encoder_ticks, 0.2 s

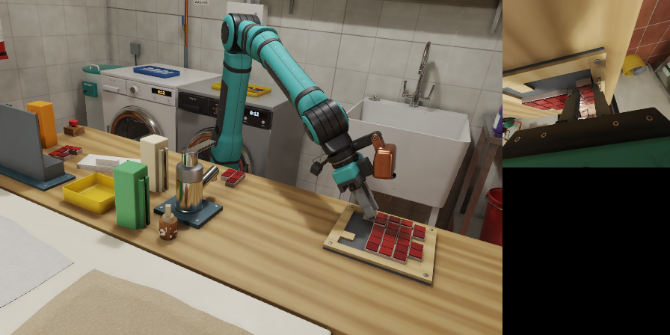R joints -38 6 104 33 45 -58, 582 515 34, 14 60 -79, -98 22 -1, 24. Camera 1385 408 441, -89 -20 -40, -25 96 8
1616,2111,3237,2429,2555,1383,24

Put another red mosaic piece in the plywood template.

1613,2113,3238,2431,2551,1390,0
